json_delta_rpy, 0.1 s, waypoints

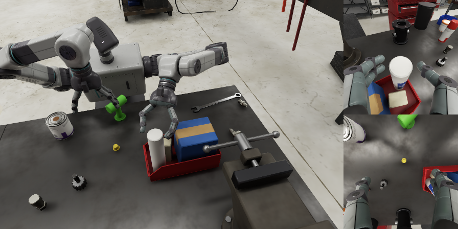R 551 -33 1151, 0 0 -100, 0 100 0, 126, tips 0 -75 146, 12 74 147, -12 74 147. L 708 158 1136, 73 -42 -53, -50 -87 0, 69, tips 0 44 145, 12 -42 146, -12 -43 147. Camera 1171 127 1674, -69 13 -71, 22 97 -3

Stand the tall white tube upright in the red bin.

{"right": {"position": {"x": 0.6, "y": 0.1, "z": -0.6}, "rotation": {"roll": 0.1, "pitch": 0.0, "yaw": 0.0}}, "left": {"position": {"x": -10.5, "y": 16.4, "z": 66.2}, "rotation": {"roll": 0.1, "pitch": -0.1, "yaw": 0.1}, "grip": 0.56, "index": {"index_x": 0.0, "index_y": 0.1, "index_z": -0.1}, "middle": {"middle_x": 0.0, "middle_y": -0.4, "middle_z": 0.0}}}
